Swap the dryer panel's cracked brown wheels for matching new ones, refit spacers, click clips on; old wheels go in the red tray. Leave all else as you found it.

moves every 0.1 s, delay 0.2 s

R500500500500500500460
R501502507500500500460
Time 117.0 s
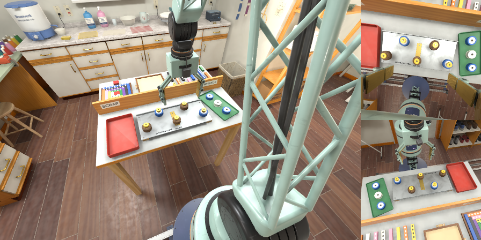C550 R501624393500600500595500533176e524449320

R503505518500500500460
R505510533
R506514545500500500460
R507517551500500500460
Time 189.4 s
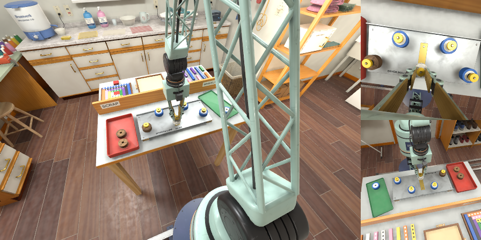C550 R494658395500600500595500532029e511466348

hold
hold
hold
R500504500
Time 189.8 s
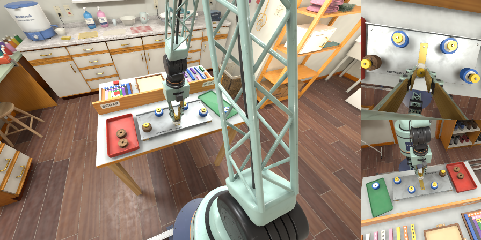C549 R493659395500600500595500532029e510467350

R500499500
R500498500
hold
hold
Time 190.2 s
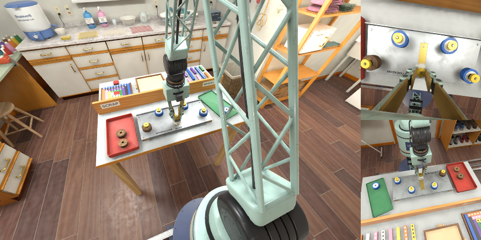C550 R494659395500600500595500532029e511467349

R500498500500500500512
hold
hold
hold
hold
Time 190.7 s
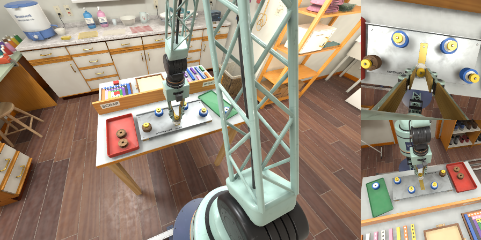C550 R494658395500600500595500532041e511467349

hold
R500496499
R500489500
R492483497500500500505
R476481493
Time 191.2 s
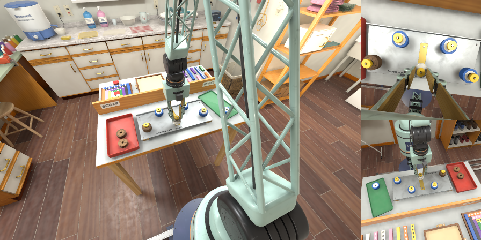C550 R494657395500600500595500532041e511466348

R461485487
R452490485
R449496484
R447500483
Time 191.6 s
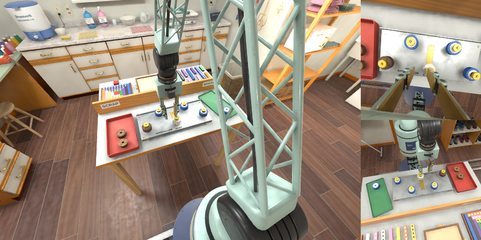C550 R482650391501600500595499532046e508462341

R448502483
R449504484
R456508486
R466514490
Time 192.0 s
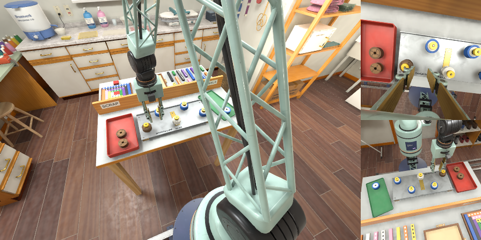C550 R461650384502600501595498532046e495463335

R479517494
R491516497
R498512499
hold
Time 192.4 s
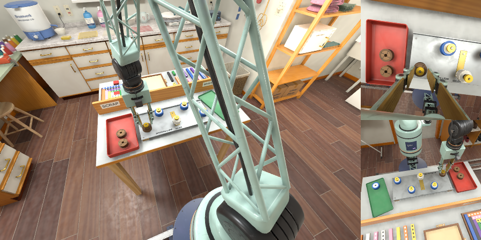C550 R448655381502600500595498532046e484467335

hold
hold
R500501500500500500472
hold
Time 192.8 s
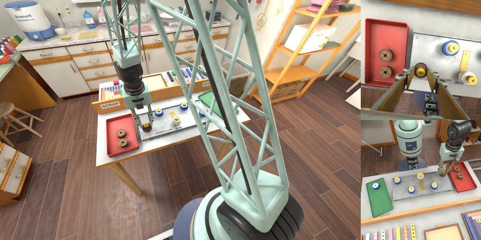C550 R448657381500600500595500532046e483469337

hold
hold
hold
hold
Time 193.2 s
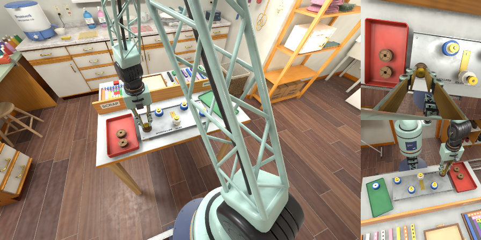C550 R448658381500600500595500532030e483469337

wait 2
R500492500
R503484501
R517479505
R531486511
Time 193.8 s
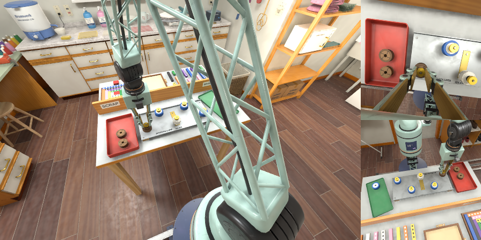C550 R448657381500600500595500532029e483469336

R542499515
R543510516
R535526513
R524536508
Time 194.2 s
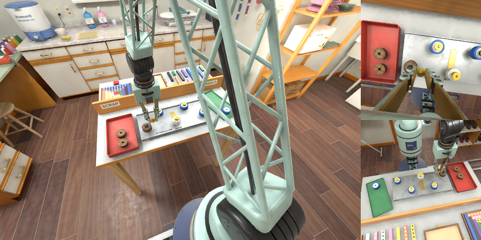C549 R459651384499600500595501532029e492464336

R512537505
R505532502
R502523500
R501516499501500500513
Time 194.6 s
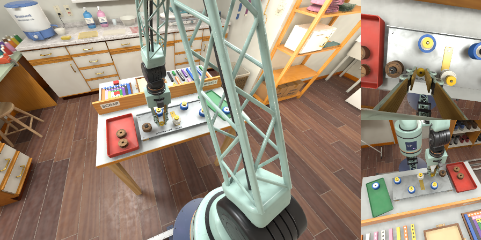C550 R470666388500600499595500532029e494471348

R500508499
hold
hold
hold
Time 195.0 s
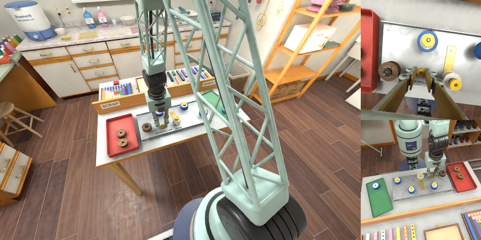C550 R471671388500600500595500532038e491476353

hold
R499489501500500500497
R497476500
R492460497
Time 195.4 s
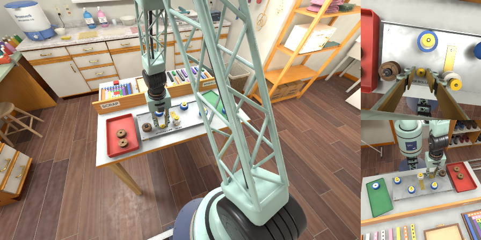C550 R471671388500600500595500532042e491476352

R483454494
R469462488
R456479484
R454500485
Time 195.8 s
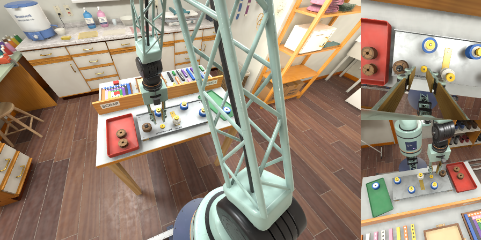C550 R467657387500600501595500532039e495467341

R462513486
R478522492
R492523497
R500515499
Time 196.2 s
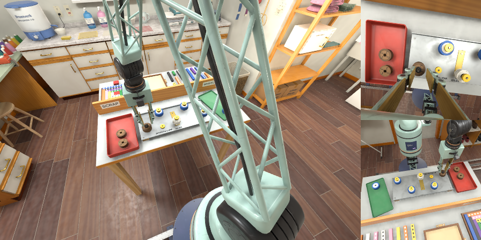C550 R449655381501600501595498532039e486467335

R500506500
hold
R500500500500500501472
hold
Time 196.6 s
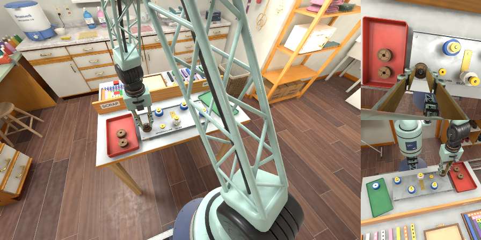C549 R448660381500600500595500532039e482470338

hold
hold
hold
hold
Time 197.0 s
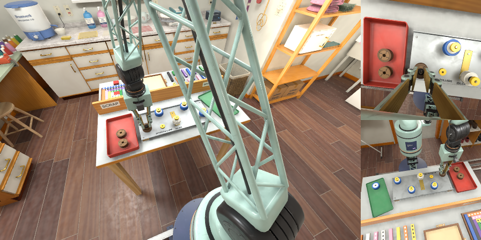C550 R448660380500600500595500532023e482470338

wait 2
R500488500
R499476503
R493475519
R487488536
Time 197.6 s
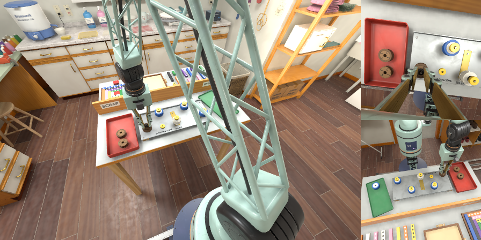C550 R448658380500600500595500532022e483469337

R486514539
R490534529
R494542517
R498537507
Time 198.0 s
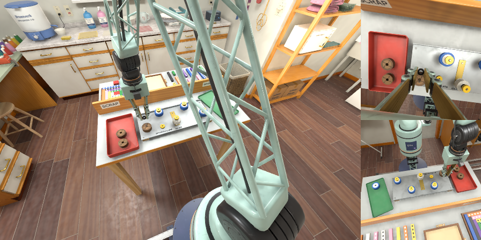C549 R444655393501600498595500532022e483471341

R500527502
R500519501502500500513
R500509500
R500503500500500500500
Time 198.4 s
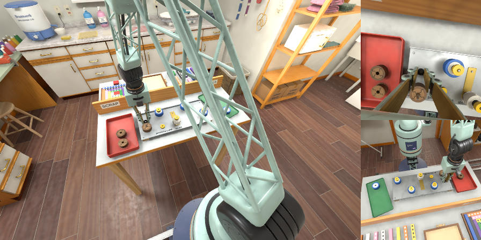C550 R443669396500600500595500532022e477481350

hold
hold
hold
R500491499500500500538
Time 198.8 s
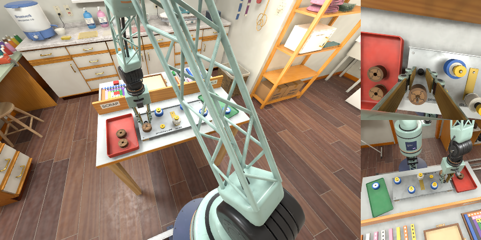C550 R443671396500600500595500532036e476482351

R500481499
R501468497
R502463493
R506462483
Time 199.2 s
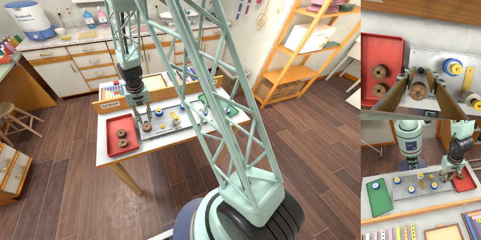C549 R443666396500600500595500532047e478480349

R509470473
R511490467
R512509467
R508526480
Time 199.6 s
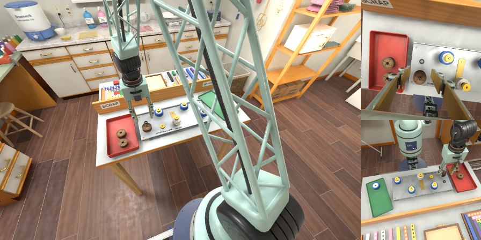C550 R446652388500600501595500532074e484469338

R503532492
R500528500
R500518500
R500508500
